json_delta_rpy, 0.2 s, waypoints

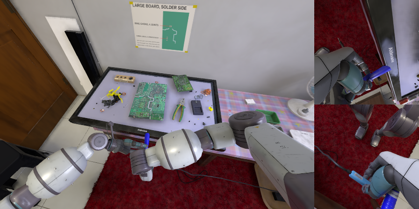R 418 40 519, 65 -9 -76, -75 11 -65, 13, tips 20 42 153, 31 74 154, 6 76 155. L 479 72 612, -4 -100 -6, -2 -6 100, 19, tips 22 -40 153, 30 -80 155, 6 -78 155. Base. Head 0 52. Camera 229 0 1323, 62 0 -78, 0 -100 0

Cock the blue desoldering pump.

{"right": {"position": {"x": 13.1, "y": -1.1, "z": 0.2}, "rotation": {"roll": 0.0, "pitch": -0.1, "yaw": 0.1}, "grip": 0.00, "thumb": {"thumb_x": 3.1, "thumb_y": 29.1, "thumb_z": -11.1}, "index": {"index_x": -1.1, "index_y": -18.7, "index_z": -7.1}, "middle": {"middle_x": 0.0, "middle_y": -10.5, "middle_z": -4.6}}, "left": {"position": {"x": 8.2, "y": -1.4, "z": 0.7}, "rotation": {"roll": 0.1, "pitch": 0.1, "yaw": 0.0}, "grip": 0.04, "thumb": {"thumb_x": 1.1, "thumb_y": -13.8, "thumb_z": -4.0}, "index": {"index_x": -0.3, "index_y": 8.0, "index_z": -2.2}, "middle": {"middle_x": 0.2, "middle_y": 5.7, "middle_z": -2.1}}, "base": {"forward": 0.1, "left": 0.0, "turn_left": 0.0}}
